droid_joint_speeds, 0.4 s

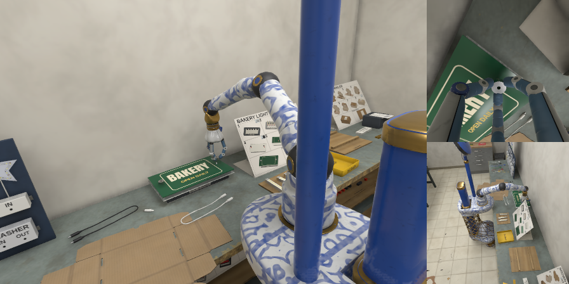R joints 26 57 40 71 -37 64 -172, 640 -45 94, 1 0 -100, -99 -14 -1, 21, tips 0 -17 146, 17 10 146, -16 9 146. Torso joints 585. Base. Camera -303 475 594, 82 -45 -36, -51 -85 -10

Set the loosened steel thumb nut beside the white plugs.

[-0.13, -0.43, -0.32, 0.29, 0.43, -0.07, 1.81, 0.96, 0.000, -0.003, 0.002, -0.001, 0.001, -0.003, 0.000, 0.002, 0.000, 0.000, 0.000, 0.000, 0.000]
